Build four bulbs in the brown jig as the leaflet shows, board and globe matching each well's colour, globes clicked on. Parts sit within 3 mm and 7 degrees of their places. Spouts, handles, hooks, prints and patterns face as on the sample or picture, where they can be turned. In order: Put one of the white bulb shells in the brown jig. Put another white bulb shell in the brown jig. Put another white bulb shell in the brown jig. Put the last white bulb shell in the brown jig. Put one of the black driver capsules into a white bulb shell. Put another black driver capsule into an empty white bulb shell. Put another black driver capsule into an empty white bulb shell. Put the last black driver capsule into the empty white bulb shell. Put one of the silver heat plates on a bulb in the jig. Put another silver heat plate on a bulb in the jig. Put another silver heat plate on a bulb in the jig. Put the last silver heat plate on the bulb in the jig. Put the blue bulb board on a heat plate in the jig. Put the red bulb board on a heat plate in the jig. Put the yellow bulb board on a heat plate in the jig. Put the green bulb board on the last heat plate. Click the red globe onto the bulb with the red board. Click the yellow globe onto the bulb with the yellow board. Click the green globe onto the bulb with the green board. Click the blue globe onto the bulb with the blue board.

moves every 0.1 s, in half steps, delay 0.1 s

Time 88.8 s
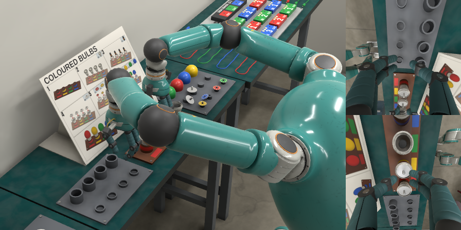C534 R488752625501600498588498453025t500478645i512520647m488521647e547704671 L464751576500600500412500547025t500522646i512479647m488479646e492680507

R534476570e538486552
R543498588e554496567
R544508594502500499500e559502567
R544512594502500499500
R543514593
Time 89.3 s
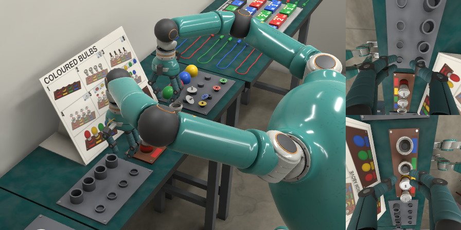C534 R497748646501600499588499453025t500478645i512520647m488521647e560703688 L464751576500600500412500547025t500522646i512479647m488479646e492680507

R545518592
R543518593501500502500
R542520591e567504544
R541522589e566502536
R543524588502500499500e564508533
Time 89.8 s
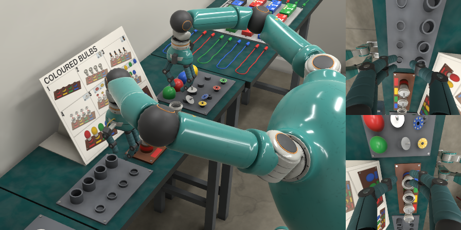C534 R507753669500600499588500453025t500478645i512520647m488521647e575705699 L464751576500600500412500547025t500522646i512479647m488479646e492680507

R543528588e564510528
R537532582e557508523
R533538573501500502500
R524536551
R513530525
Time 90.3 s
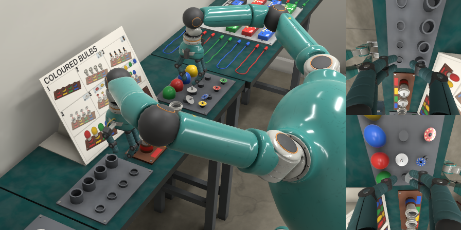C534 R518762693500600500588500453025t500478645i512520647m488521647e592708707 L464751576500600500412500547025t500522646i512479647m488479646e492680507

R502520508
R500510500
R500504500
hold
hold
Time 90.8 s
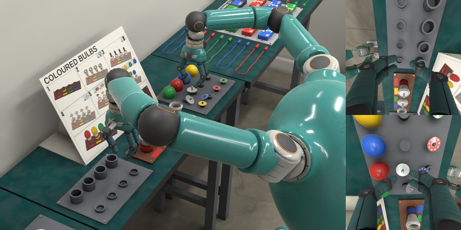C534 R519766694500600500588500453025t500478645i512520647m488521647e593710707 L464751576500600500412500547025t500522646i512479647m488479646e492680507

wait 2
R498512501t500505500i500495500m500495500
R496524502
R498528501t500505500i500495500m500495500
R500522500t500505500i500495500m500495500
Rt500505500i500495500m500495500
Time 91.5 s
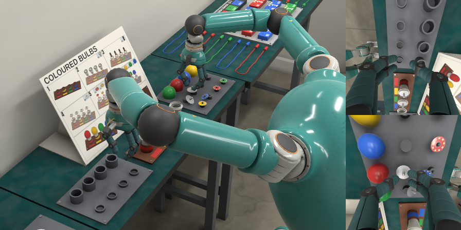C534 R519770695500600500588500453016t500483645i512516647m488516647e593711707 L464751576500600500412500547025t500522646i512479647m488479646e492680507

R500504500t500505500i500495500m500495500
Rt500505500i500494500m500495500
R500500500t500505500i500494500m500495500
Rt500505500i500494500m500495500
Rt500501500i500499500m500495500
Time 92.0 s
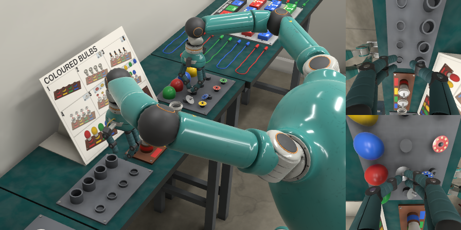C534 R519771695500600500588500453002t500490646i512509647m488509647e593712707 L464751576500600500412500547025t500522646i512479647m488479646e492680507

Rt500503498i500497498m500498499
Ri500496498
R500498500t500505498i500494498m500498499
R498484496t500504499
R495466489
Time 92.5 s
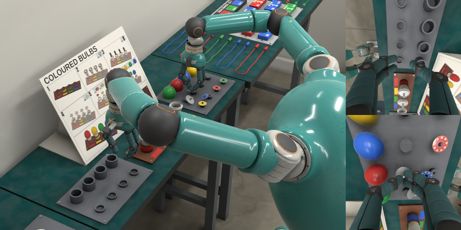C534 R519771695500600500588500453000t500492645i512508647m488505646e593712707 L464751576500600500412500547025t500522646i512479647m488479646e492680507

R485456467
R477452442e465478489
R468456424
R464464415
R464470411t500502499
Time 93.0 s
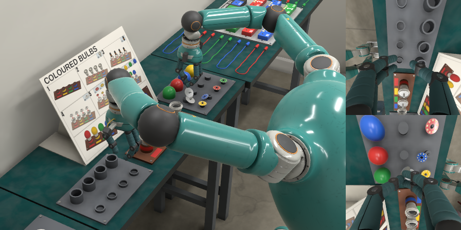C534 R514760684499600500588500453000t500494645i512505646m488504646e586708704 L464751576500600499412500547025t500522646i512479647m488479646e492681507

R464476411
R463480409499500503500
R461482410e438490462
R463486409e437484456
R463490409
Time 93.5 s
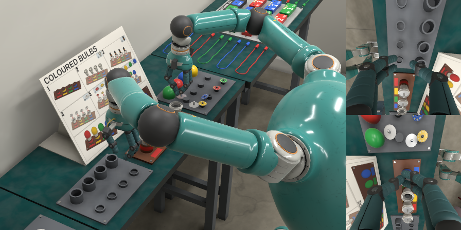C534 R503753657498600500588502453000t500494645i512504646m488504646e566705693 L464751576500600500412500547025t500522646i512479647m488479646e492680507

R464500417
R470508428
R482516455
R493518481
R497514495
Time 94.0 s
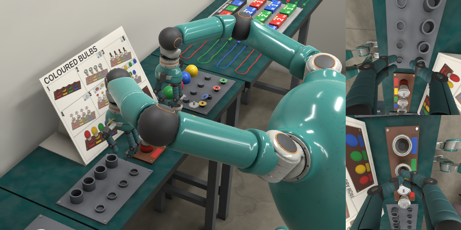C534 R497754639498600500588502453000t500494645i512504646m488504646e556706684 L464751576500600500412500547025t500522646i512479647m488479646e492680507

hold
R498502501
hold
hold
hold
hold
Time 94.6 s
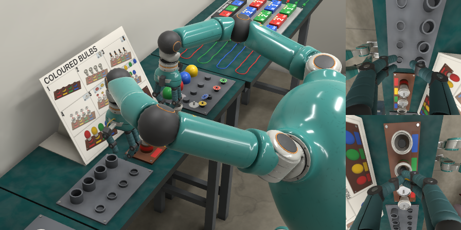C534 R496756638498600500588502453000t500494645i512504646m488504646e556707684 L464751576500600500412500547025t500522646i512479647m488479646e492680507

R509492513500508500500t500501500i500501500m500501500
R518486527500516500500t500494501i500507501m500507501
R525488536500524500500t500486501i500514501m500514501
R527494540499532498500t500485500i500515500m500515500
R526498538499536498500t500489500m500511500e534492527
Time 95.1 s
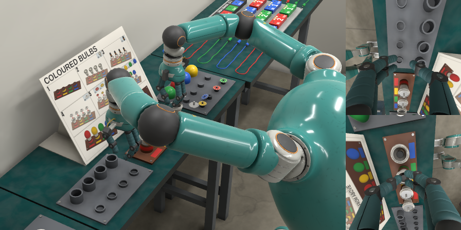C534 R500754645498600500581502441010t500486646i512513647m488513647e560706688 L464751576500600500412500547025t500522646i512479647m488479646e492680507

R524502535499536498500i500506500e532490524
R522504534500538500500
R522504534500538500500
R521506532499536498500
R518506531499536498500
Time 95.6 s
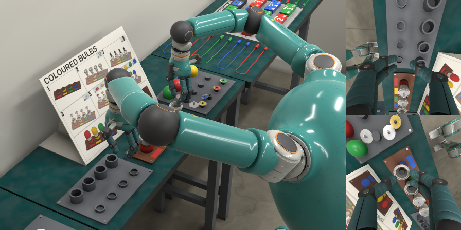C534 R507755655499600500553501415026t500478645i512521647m488521647e569705695 L464751576500600500412500547025t500522646i512479647m488479646e492680507

R520506530500538500500
R520506530500538500500
R520508530499536498500
R520508530497536499500
R520510530498538501500
